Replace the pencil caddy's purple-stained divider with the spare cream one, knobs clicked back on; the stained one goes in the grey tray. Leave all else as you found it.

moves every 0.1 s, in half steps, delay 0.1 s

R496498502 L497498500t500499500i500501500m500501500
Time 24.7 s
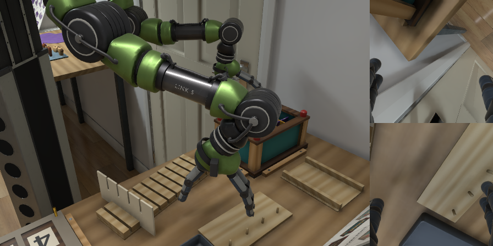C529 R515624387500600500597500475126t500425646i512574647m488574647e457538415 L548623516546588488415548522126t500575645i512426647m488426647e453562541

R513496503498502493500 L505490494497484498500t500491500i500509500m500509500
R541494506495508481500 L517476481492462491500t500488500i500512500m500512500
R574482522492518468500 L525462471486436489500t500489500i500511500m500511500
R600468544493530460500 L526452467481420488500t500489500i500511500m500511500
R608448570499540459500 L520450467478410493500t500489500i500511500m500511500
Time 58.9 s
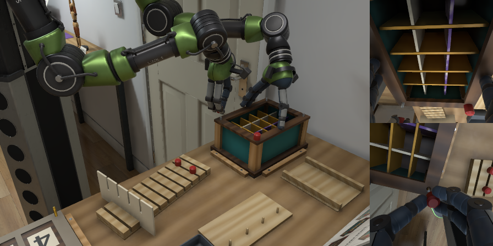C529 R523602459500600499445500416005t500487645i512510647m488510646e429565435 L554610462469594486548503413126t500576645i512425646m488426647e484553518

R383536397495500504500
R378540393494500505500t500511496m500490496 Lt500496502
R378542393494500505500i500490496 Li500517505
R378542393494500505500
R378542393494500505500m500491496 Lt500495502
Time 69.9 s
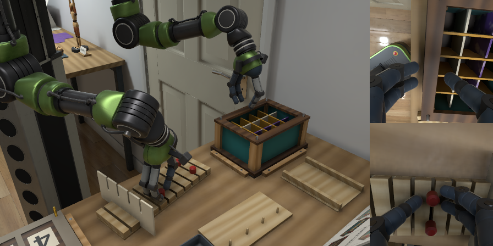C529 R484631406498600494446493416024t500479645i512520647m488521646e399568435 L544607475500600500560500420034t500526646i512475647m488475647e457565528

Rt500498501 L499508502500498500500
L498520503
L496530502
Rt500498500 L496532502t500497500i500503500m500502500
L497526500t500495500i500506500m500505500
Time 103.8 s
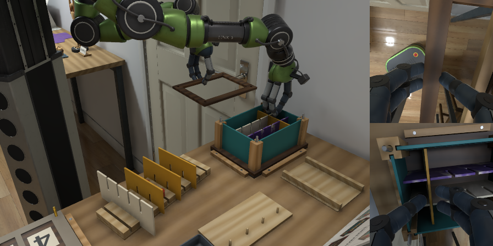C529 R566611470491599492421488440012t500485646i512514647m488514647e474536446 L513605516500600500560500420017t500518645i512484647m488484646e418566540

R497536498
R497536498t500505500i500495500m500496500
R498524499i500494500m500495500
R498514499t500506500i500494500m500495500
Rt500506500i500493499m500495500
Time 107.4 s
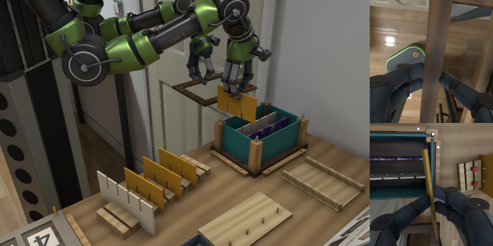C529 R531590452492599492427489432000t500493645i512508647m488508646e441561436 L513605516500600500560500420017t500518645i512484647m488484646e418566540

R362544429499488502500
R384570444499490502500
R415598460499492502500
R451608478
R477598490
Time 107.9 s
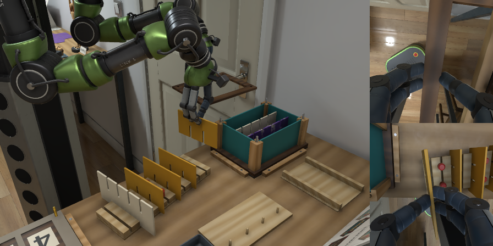C529 R504605438492599491433488427000t500493645i512508647m488508646e412568432 L513605516500600500560500420017t500518645i512484647m488484646e418566540

R492564497t500514494m500487494
R496532499
hold
hold
hold
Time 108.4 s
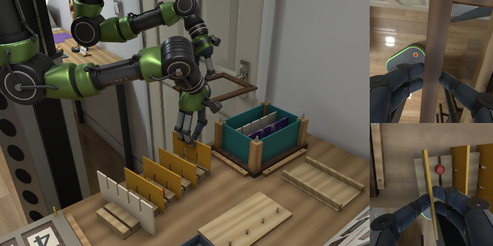C529 R503615437492599491434488426000t500492645i512508647m488508646e410568432 L513605516500600500560500420017t500518645i512484647m488484646e418566540

hold
hold
R500500500
R502500501
R502500501
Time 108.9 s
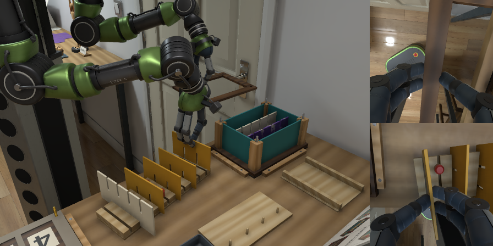C529 R503615437492599491434488426000t500492645i512508647m488508646e410568432 L513605516500600500560500420017t500518645i512484647m488484646e418566540

hold
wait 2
R497500500500502500500
R497502500500504500500
R497506500
R497508500
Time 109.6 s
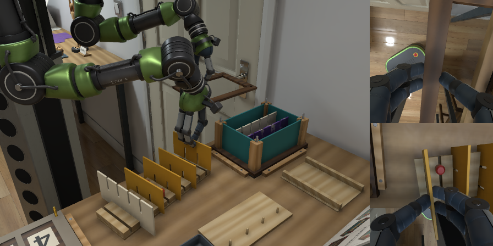C529 R503616437492599491433488427000t500492645i512508647m488508646e410568432 L513605516500600500560500420017t500518645i512484647m488484646e418566540

R497512500
R497516500
R499520502
R499522502
R497518500
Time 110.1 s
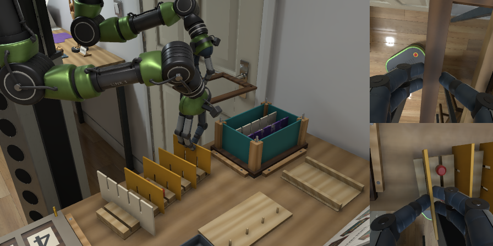C529 R503619437492599491432488427000t500492645i512508647m488508646e410568432 L513605516500600500560500420017t500518645i512484647m488484646e418566540

Li500520491m500515495
hold
hold
hold
Rt500507497i500493497m500493497
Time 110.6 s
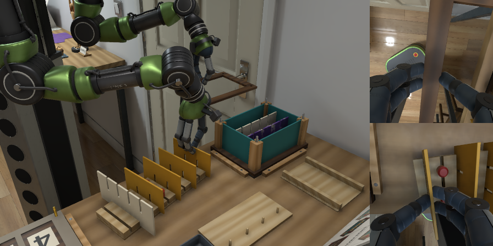C529 R503621437492599491432488427000t500492645i512508647m488508646e409568432 L513605516500600500560500420017t500518645i512484646m488483646e418566540

R498500499t500499500i500499500m500499500
Rt500498500i500502500m500502500
Rt500498500i500503500m500503500
R497500500500490500500t500498500i500503500m500503500
R496500499500478500500
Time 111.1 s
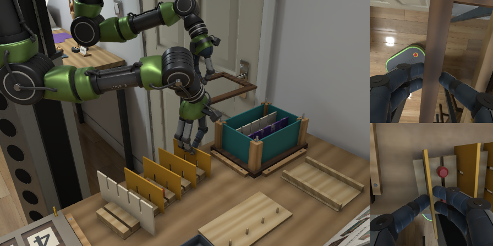C529 R503621437492599491433488427004t500489645i512510647m488511646e410568432 L513605516500600500560500420017t500518645i512484646m488483646e418566540

R496498499500470500500t500498500i500502500m500501500
R496498499500468500500
R498498499500476500500
R497498500t500497500i500502499m500502500
R497486500
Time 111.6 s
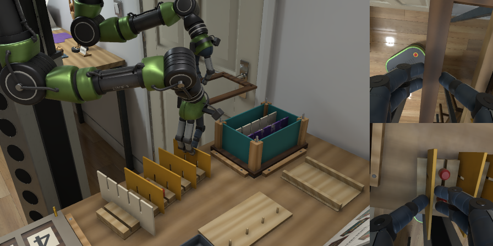C529 R503621437494599489448487416008t500487645i512512647m488512647e411568432 L513605516500600500560500420017t500518645i512484646m488483646e418566540

R497470500
R502444501i500501500
R509426505500494497500
R542430517499472494500
R578446530498448493500
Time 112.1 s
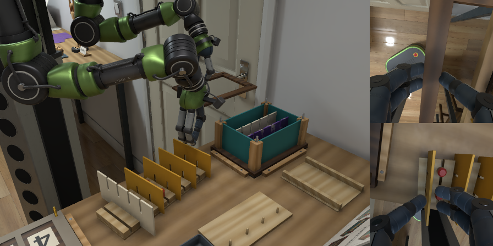C529 R505611438495599489452488413011t500485646i512514646m488514647e414568432 L513605516500600500560500420017t500518645i512484646m488483646e418566540

R609466541498430493500
R621478546499422492500
R625484548499420492500
R623486547500420490500
R620484547499420489500
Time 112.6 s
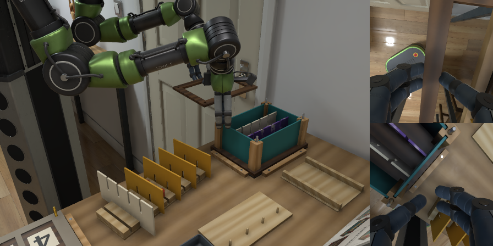C529 R530606447507599488502488401012t500485646i512514646m488514647e440561433 L513605516500600500560500420017t500518645i512484646m488483646e418566540

R619486546499420489500
R619494546499422489500
R612508541500426490500
R585530530500444493500
R551546519501464496500
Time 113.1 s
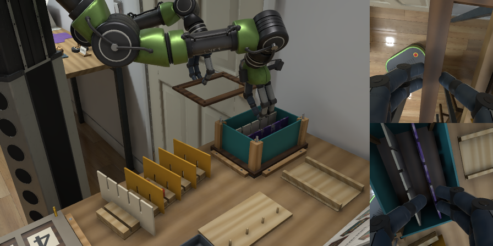C529 R554606456519598495552485416012t500485646i512514646m488514647e467545437 L513605516500600500560500420017t500518645i512484646m488483646e418566540

R518540509
R502522501
hold
hold
hold
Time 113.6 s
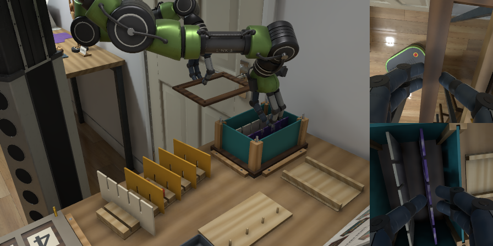C529 R557612457520598496558485420012t500485646i512514646m488514647e471541438 L513605516500600500560500420017t500518645i512484646m488483646e418566540

hold
R500514500498500499500
R499528502498498499500
R497538500
R496536499t500504500i500496500m500496500
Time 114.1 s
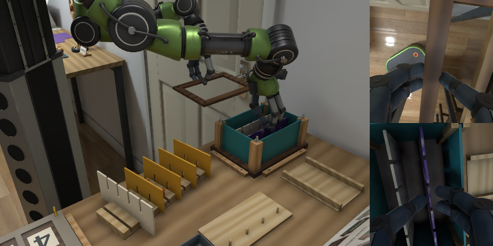C529 R557615457520598496558484420012t500485646i512514646m488514647e471540438 L513605516500600500560500420017t500518645i512484646m488483646e418566540

R496526499t500505500m500495500
Rt500505500i500495500m500495500
R498504499t500505500i500495500m500495500
Rt500505500i500495500m500495500
Rt500501500i500499500m500499500
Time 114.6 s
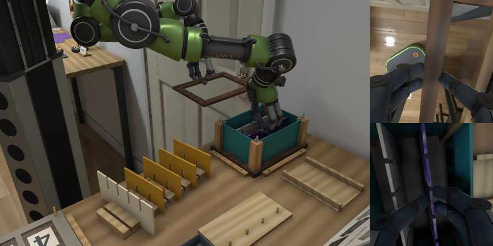C529 R557619457521598496558484420001t500490646i512509647m488509647e473539438 L513605516500600500560500420017t500518645i512484646m488483646e418566540

Rt500506497i500496498m500495498
R496500499t500512494i500491496m500490495
Rt500516491i500488494m500487493
Rt500515492
Ri500487494m500487494
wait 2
